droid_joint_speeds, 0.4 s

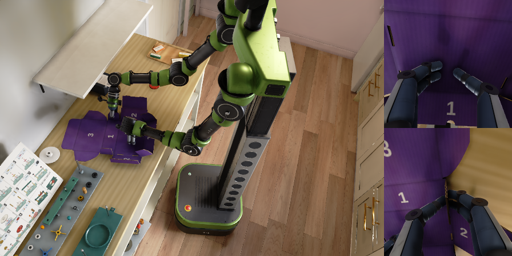R joints -3 28 57 41 -80 85, 651 -125 911, 10 0 -100, 0 -100 0, 0, tips 0 -8 144, 12 6 145, -12 6 146. L joints -18 13 75 39 -76 102, 521 8 878, 2 0 -100, -1 -100 0, 21, tips 0 19 144, 12 -19 145, -12 -20 145. Torso joints 771. Base. Camera 286 1043 2434, -5 -59 -80, -99 -4 9

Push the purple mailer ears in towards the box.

[-0.01, -0.43, 0.63, 0.02, 0.22, -0.24, 1.00, 0.000, -0.001, 0.003, 0.000, 0.000, 0.000, 0.000, 0.000, 0.000, 0.00, 0.00, 0.00, 0.00, 0.00, 0.00, 0.78, 0.000, 0.000, 0.000, 0.000, 0.000, 0.000, 0.000, 0.000, 0.000, 0.000, 0.000, 0.000, 0.000]
